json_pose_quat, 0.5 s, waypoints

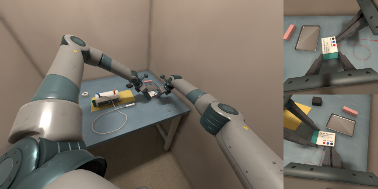R 756 302 21, 21 49 -85, 92 -38 0, 4. L 704 378 24, 47 -20 -86, -39 -92 0, 65. Camera 128 52 550, 65 44 -61, 56 -83 0
{"right": {"position": [0.756, 0.302, 0.021], "rotation": [0.153, -0.799, -0.534, -0.231], "gripper": 0.004}, "left": {"position": [0.704, 0.378, 0.024], "rotation": [0.053, 0.945, -0.190, 0.261], "gripper": 0.065}}

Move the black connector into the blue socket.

{"right": {"position": [0.749, 0.288, 0.021], "rotation": [0.153, -0.799, -0.535, -0.229]}, "left": {"position": [0.703, 0.378, 0.024], "rotation": [0.053, 0.945, -0.189, 0.262], "gripper": 0.059}}
